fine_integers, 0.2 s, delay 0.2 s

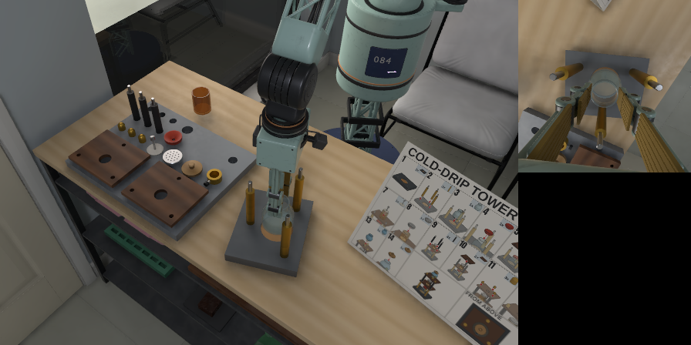R 830 -337 969, -1 0 -100, 98 -21 -1, 51. Base. Camera 1479 -336 1774, -67 -5 -74, -8 100 1
82996,-33652,96856,-24424,-19671,192,5103,0,0,0

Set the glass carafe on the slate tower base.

82943,-33682,95526,-24463,-19706,79,3974,14,7,-2
